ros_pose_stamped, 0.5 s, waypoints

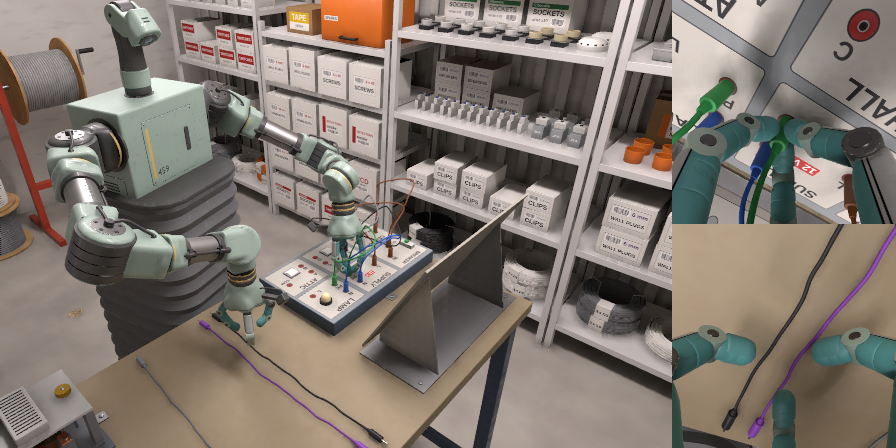R 420 -167 51, 0 0 -100, -30 -95 0, 44, tips 0 -30 133, 26 15 133, -26 15 133. L 512 149 62, 20 -20 -96, -69 67 -28, 6, tips 0 9 145, 10 -6 146, -10 -7 146. Base. Camera 1012 -833 841, -41 76 -50, 88 47 -1
right_pose: {position: {x: 0.4196, y: -0.1666, z: 0.0513}, orientation: {x: -0.988, y: 0.154, z: 0.002, w: 0.001}}
right_gripper: {position: 0.0441}
right_thumb: {thumb_x: 0.0000, thumb_y: -0.0301, thumb_z: 0.1330}
right_index: {index_x: 0.0257, index_y: 0.0151, index_z: 0.1327}
right_middle: {middle_x: -0.0262, middle_y: 0.0151, middle_z: 0.1331}
left_pose: {position: {x: 0.5115, y: 0.1489, z: 0.0625}, orientation: {x: -0.384, y: 0.912, z: -0.132, w: 0.052}}
left_gripper: {position: 0.0063}
left_thumb: {thumb_x: 0.0000, thumb_y: 0.0089, thumb_z: 0.1446}
left_index: {index_x: 0.0104, index_y: -0.0064, index_z: 0.1457}
left_middle: {middle_x: -0.0103, middle_y: -0.0068, middle_z: 0.1457}
base: {forward: 0.0000, left: 0.0000, turn_left: 0.000}

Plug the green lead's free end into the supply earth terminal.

right_pose: {position: {x: 0.4201, y: -0.1665, z: 0.0511}, orientation: {x: -0.988, y: 0.154, z: 0.002, w: 0.002}}
right_gripper: {position: 0.0443}
right_thumb: {thumb_x: 0.0000, thumb_y: -0.0305, thumb_z: 0.1332}
right_index: {index_x: 0.0253, index_y: 0.0151, index_z: 0.1329}
right_middle: {middle_x: -0.0255, middle_y: 0.0146, middle_z: 0.1329}
left_pose: {position: {x: 0.5091, y: 0.1500, z: 0.0496}, orientation: {x: -0.385, y: 0.913, z: -0.127, w: 0.047}}
left_gripper: {position: 0.0081}
left_thumb: {thumb_x: 0.0000, thumb_y: -0.0071, thumb_z: 0.1346}
left_index: {index_x: -0.0126, index_y: 0.0076, index_z: 0.1287}
left_middle: {middle_x: 0.0127, middle_y: 0.0072, middle_z: 0.1287}
base: {forward: 0.0001, left: 0.0000, turn_left: 0.000}
